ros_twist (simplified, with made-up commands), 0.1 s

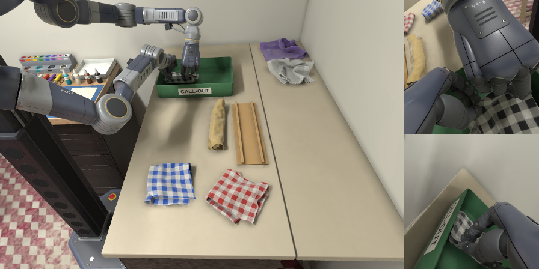R 378 339 67, 13 23 -96, -3 97 23, 0, tips 14 37 126, 24 48 125, 9 51 127, -11 43 56, -22 42 51. L 454 339 67, -16 21 -97, 5 98 20, 0, tips 18 -40 123, 24 -56 126, 6 -54 124, -10 -43 56, -22 -42 51. Base. Camera 602 -631 641, -8 71 -70, 100 4 -7

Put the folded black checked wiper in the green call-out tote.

right_twist: {linear: {x: -0.003, y: -0.013, z: -0.020}, angular: {x: -0.03, y: -0.01, z: 0.00}}
right_gripper: {position: 0.000}
right_thumb: {thumb_x: 0.000, thumb_y: 0.000, thumb_z: 0.000}
right_index: {index_x: 0.000, index_y: 0.000, index_z: 0.000}
right_middle: {middle_x: 0.000, middle_y: 0.000, middle_z: 0.000}
right_ring: {ring_x: 0.000, ring_y: 0.000, ring_z: 0.000}
right_little: {little_x: 0.000, little_y: 0.000, little_z: 0.000}
left_twist: {linear: {x: -0.003, y: -0.012, z: -0.024}, angular: {x: -0.05, y: 0.02, z: 0.01}}
left_gripper: {position: 0.000}
left_thumb: {thumb_x: 0.000, thumb_y: 0.000, thumb_z: 0.000}
left_index: {index_x: 0.000, index_y: 0.000, index_z: 0.000}
left_middle: {middle_x: 0.000, middle_y: 0.000, middle_z: 0.000}
left_ring: {ring_x: 0.000, ring_y: 0.000, ring_z: 0.000}
left_little: {little_x: 0.000, little_y: 0.000, little_z: 0.000}
cmd_vel: {linear: {x: 0.000, y: 0.000}, angular: {z: 0.00}}
